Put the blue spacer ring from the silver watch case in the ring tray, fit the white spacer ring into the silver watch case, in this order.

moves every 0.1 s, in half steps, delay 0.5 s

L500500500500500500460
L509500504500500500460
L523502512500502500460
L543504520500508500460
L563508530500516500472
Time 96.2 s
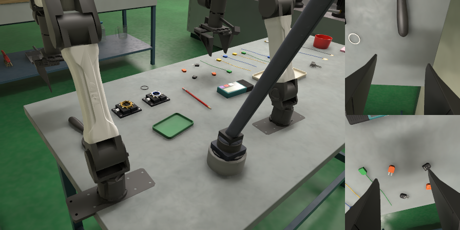C533 R548600510500600500416500446075 L423601430500600500416500446075

L586510539502530502500
L604510548502542502500
L613512554502554502500
L614514558500562502500
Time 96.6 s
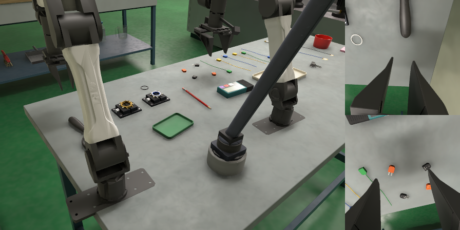C533 R548600510500600500416500446075 L427602432501600500415501447007

L614518556500562502500
L613518552500558502500
L607518545500548502500
L599518543500538502500
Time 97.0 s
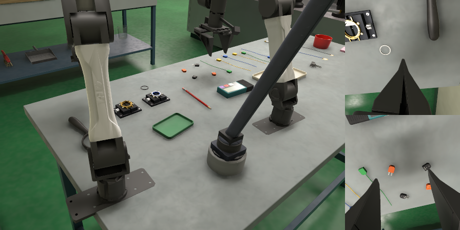C533 R548600510500600500416500446075 L445604441501600502404501471000

L588518539500524502500
L576518533500512500500
L565518525
L553518520
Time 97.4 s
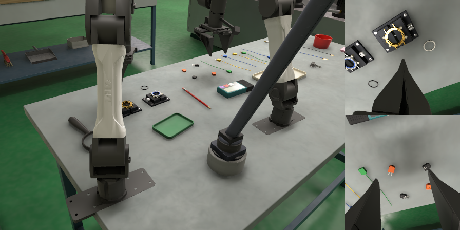C533 R548600510500600500416500446075 L467607452501600503400501508000

L540516516
L529514512
L518510507
hold
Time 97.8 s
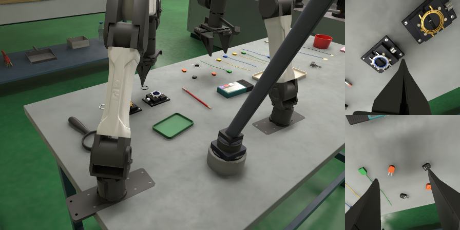C533 R548600510500600500416500446075 L482610459501600503402500519000

hold
L500502502
L506506511504502499500
L512512520508502498500
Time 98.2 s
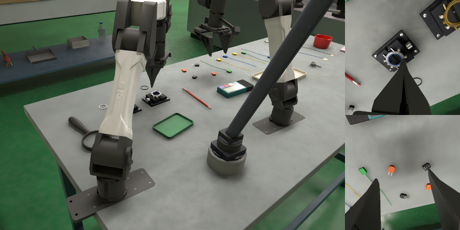C533 R548600510500600500416500446075 L488613461501600503402500519000

L515522523511502496500
L515528521511502496500
L509528512
L503526505
L500520500
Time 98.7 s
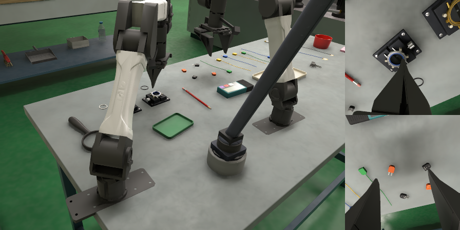C533 R548600510500600500416500446075 L489614463502600505402501520000

L502514500
L502510500
hold
hold
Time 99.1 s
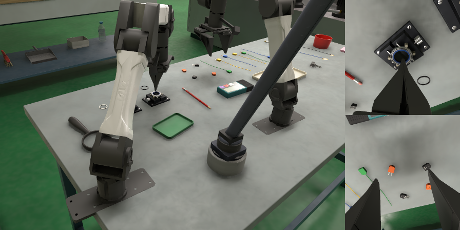C533 R548600510500600500416500446075 L491619466503599510402501520000

hold
L502498502500502498515
hold
hold
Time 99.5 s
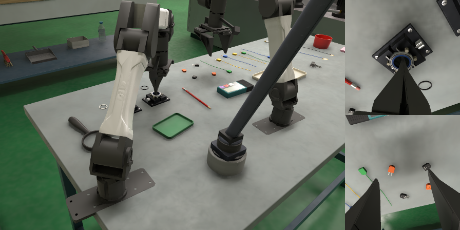C533 R548600510500600500416500446075 L491622466503599510402501520000

hold
hold
hold
L500494500
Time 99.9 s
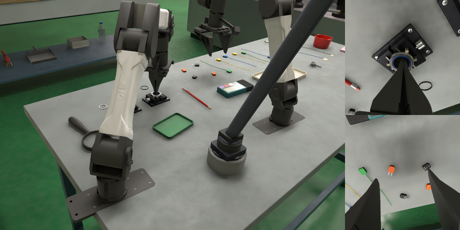C533 R548600510500600500416500446075 L491621466504599510402502521014

L500488500
L500480500
L498474500
L498474500
L500478500
L500486500
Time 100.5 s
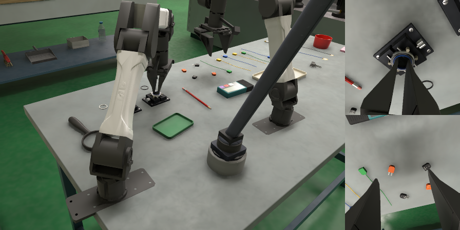C533 R548600510500600500416500446075 L491620466504599510402502521014

L500494500
L500500500500500500500
L500500500
L501500496
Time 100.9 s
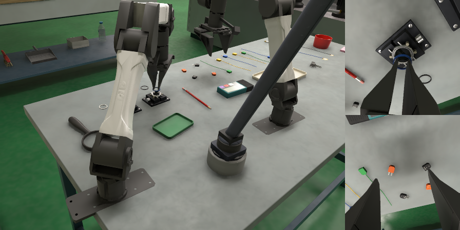C533 R548600510500600500416500446075 L491616466504599510402502521014

L505498483
L513496465500498500500
L521492445500492500500
L530494426500488500500
L534498407500482500500
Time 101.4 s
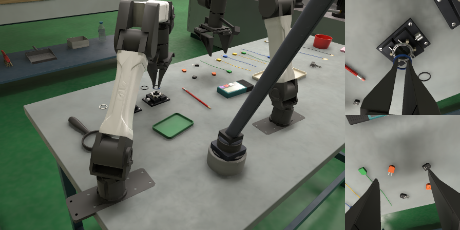C533 R548600510500600500416500446075 L491615466504599510402502521014

L536504397500478498500
L535510395500476498500
L533514401500480498500
L531520412500486500500
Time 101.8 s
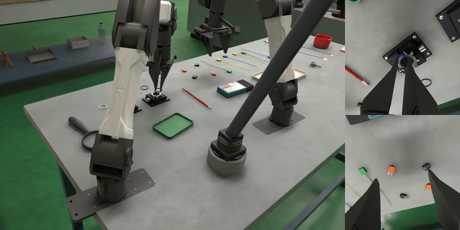C533 R548600510500600500416500446075 L495614456504599510401502517014

L527526425500490500500
L518538447
L510544469
L503542487
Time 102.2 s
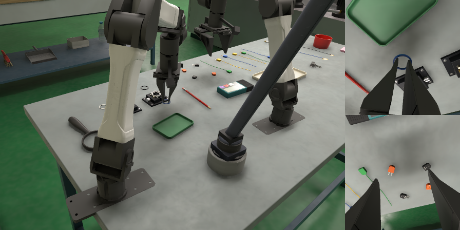C533 R548600510500600500416500446075 L502615437504599510400504503014

L501534496
L500524500
L500518502
hold
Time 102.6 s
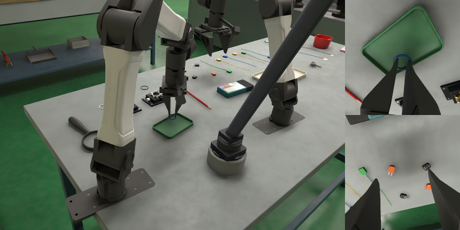C533 R548600510500600500416500446075 L506622426504599510400504499014

hold
L498506500500500502493
L498506500500500502493
L500506502500500500494
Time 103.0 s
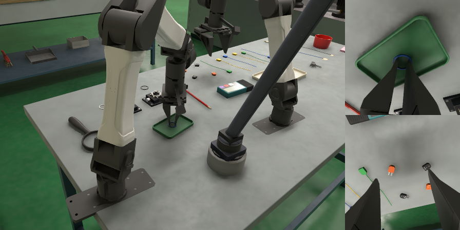C533 R548600510500600500416500446075 L506627426504599510400504499014

hold
hold
hold
L498488500
L496468503
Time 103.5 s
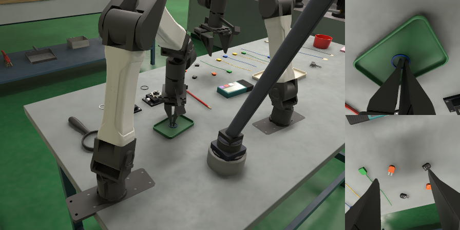C533 R548600510500600500416500446075 L506627426504599510400504499003

L482446510500498500500
L461438518500496500500
L423448534498492500500
L393466547496488501500
L374480553494484501500
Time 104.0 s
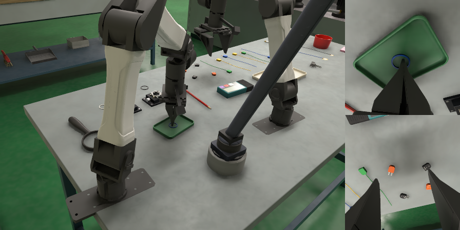C533 R548600510500600500416500446075 L506625426504599509400504499000

L368490552494482499500
L367496548494482499500
L371498547494484499500
L382502543494486499500
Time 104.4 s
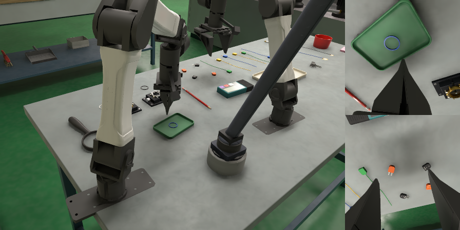C533 R548600510500600500416500446075 L496616430503600509400503495000

L394504538496488499500
L413506532
L426510528498496500500
L445518522
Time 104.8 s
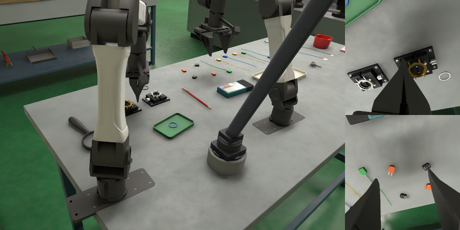C533 R548600510500600500416500446075 L471614440502600506401503484000

L464524514
L481524506
L493522504
L500516500
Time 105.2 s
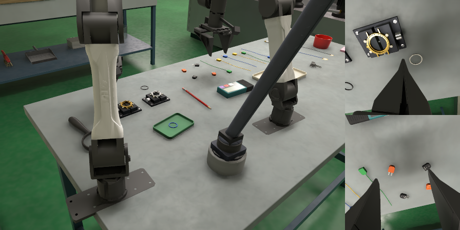C533 R548600510500600500416500446075 L452615447502600504403502478000

L500508500
hold
hold
L498510502
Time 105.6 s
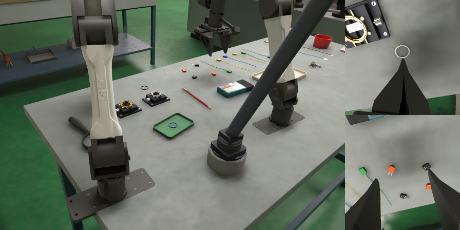C533 R548600510500600500416500446075 L445619450501600503403502477000

L497520505
L499526504
L500526502
L500524502
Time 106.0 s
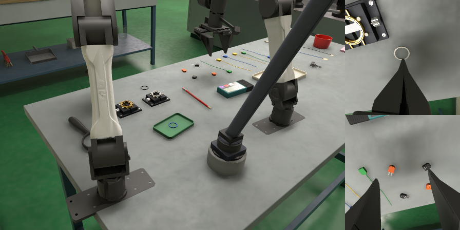C533 R548600510500600500416500446075 L445620450501600503403502477000

L500524502
L500522500
L500518500
L502512500
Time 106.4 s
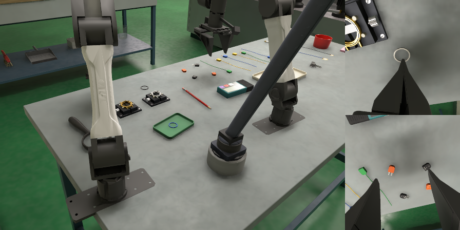C533 R548600510500600500416500446075 L445624450501600503403502477000

hold
hold
hold
L500502500500500498516
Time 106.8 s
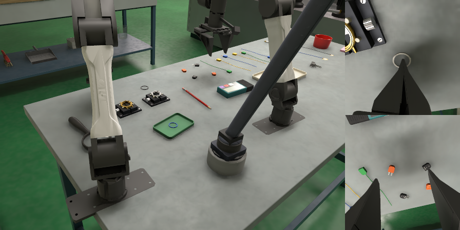C533 R548600510500600500416500446075 L445628451501600503403502477000

hold
hold
hold
hold
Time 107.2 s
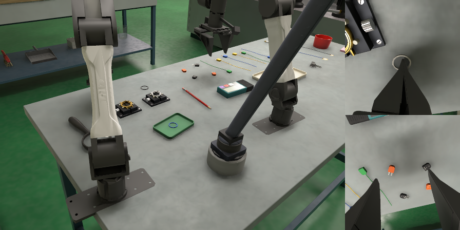C533 R548600510500600500416500446075 L445629450501600503403502477000

hold
L498494500
L498488500
L500480498
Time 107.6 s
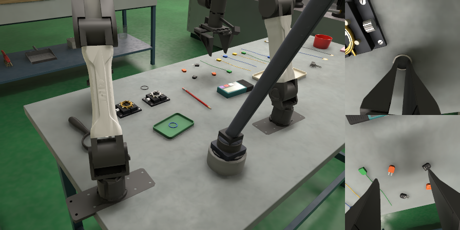C533 R548600510500600500416500446075 L445629451502600503403503477014

L500476498
L498474498
L498478500
L500486500
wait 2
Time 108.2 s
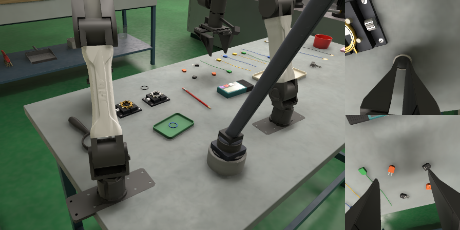C533 R548600510500600500416500446075 L445626450502600503403503477014

hold
L507482503500502502500
L518468507502506502500
L540458514504512499500
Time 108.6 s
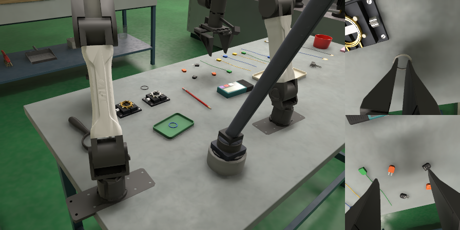C533 R548600510500600500416500446075 L445623450502600503403503477014

L562458522506522499500
L590468532510534500500
L608480537514542499500
L614490538514544499500
L607494533512540498500
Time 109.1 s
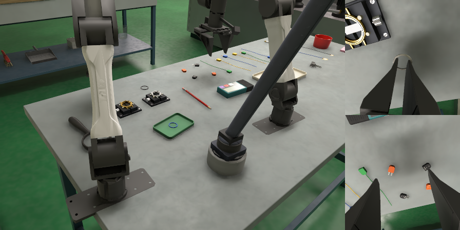C533 R548600510500600500416500446075 L448619451502600504402503479014

L598500529510530498500
L587504525506522499500
L576506523
L563508520
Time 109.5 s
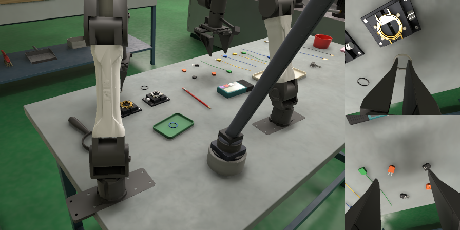C533 R548600510500600500416500446075 L465614458504599510400504501015

L546516515
L530522508
L515522505
L505518503
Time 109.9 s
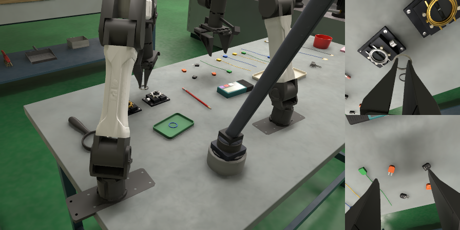C533 R548600510500600500416500446075 L483614463507599515402504520015

L500512502
L500508500
hold
hold
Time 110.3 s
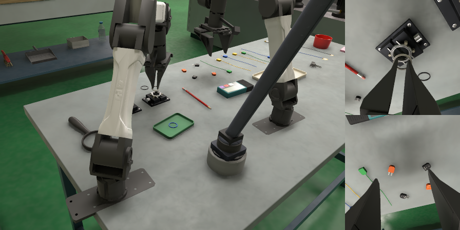C533 R548600510500600500416500446075 L491617466508599515402504521015

hold
L498506500
L498510502
L498510502
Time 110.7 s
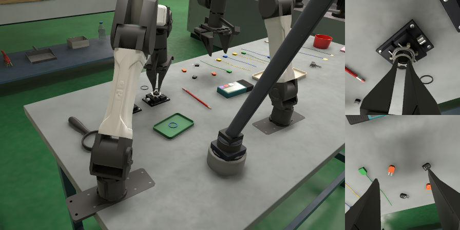C533 R548600510500600500416500446075 L491619466508599515402505521015

L498510500502500502500
L501508496
L501504494
L494502493
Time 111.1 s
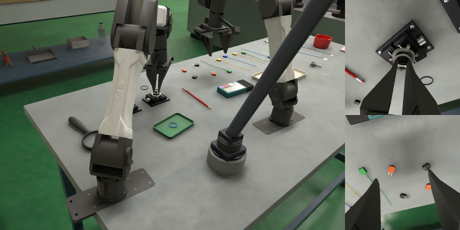C533 R548600510500600500416500446075 L491620466508599515402505521015

L488502492498500500500
L493502487494500501500
L497502484490500502500
L497502486485500505500
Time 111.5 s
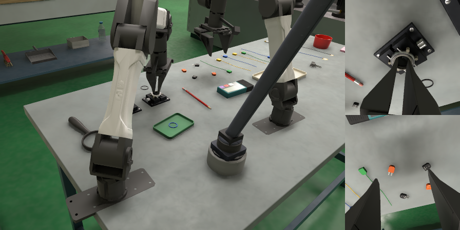C533 R548600510500600500416500446075 L491621466507598516402504521015

L498504488479500506500
L496506489478500504500
L496506491480500504500
L499506496
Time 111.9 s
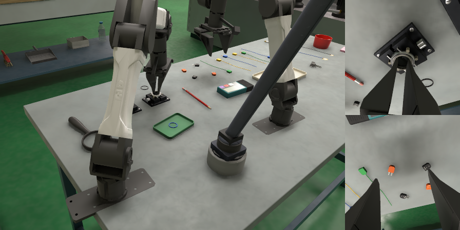C533 R548600510500600500416500446075 L491621466508598516402504521015

L498506500
hold
L498504500
hold
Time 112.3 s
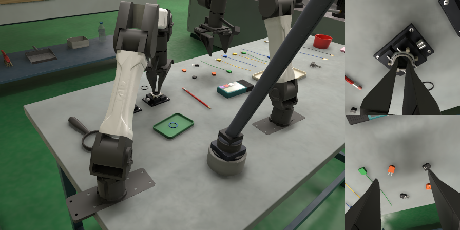C533 R548600510500600500416500446075 L491622465506600506402504521015

hold
L500504500500500502494
hold
hold
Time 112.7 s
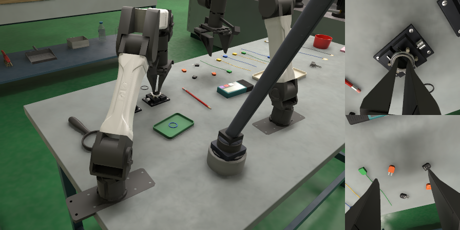C533 R548600510500600500416500446075 L491622466505600503402504521015

L498502500498500500503
hold
hold
hold
hold
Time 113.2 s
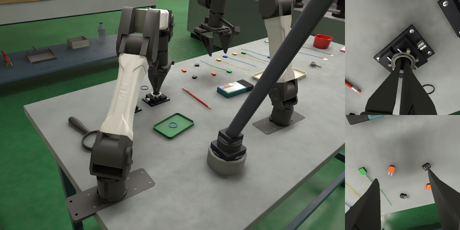C533 R548600510500600500416500446075 L491622466505600503402504521007

L496500501500500500490
L496496503
L498490500
L498484500
L496476501
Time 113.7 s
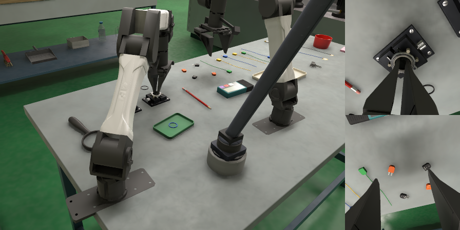C533 R548600510500600500416500446075 L491622466505600503402504521010

L496468501
L498466498
L498470498
L498480498
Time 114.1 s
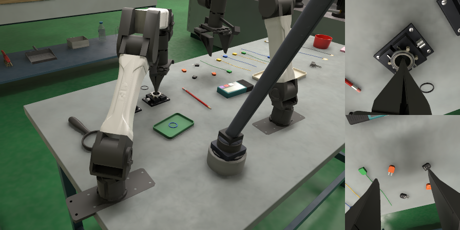C533 R548600510500600500416500446075 L491620466505600503402504521000

hold
hold
hold
L495490485500500502540
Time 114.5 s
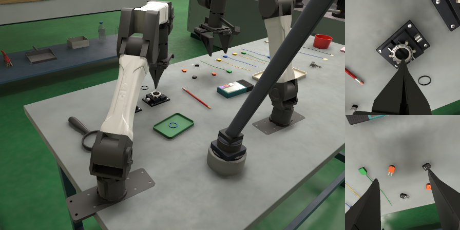C533 R548600510500600500416500446075 L490615466505600503402504521000

L491478467498500502540
L487466449497500505540
L485462440497500507540
L486464442497500507529
L489468449
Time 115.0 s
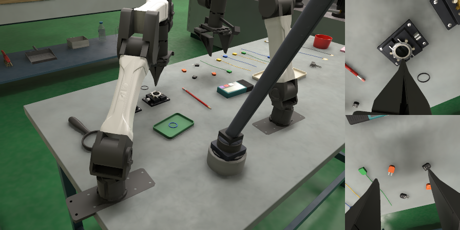C533 R548600510500600500416500446075 L490613466505600503402504521000

L492476463
L494480471
L497488484
L499494494
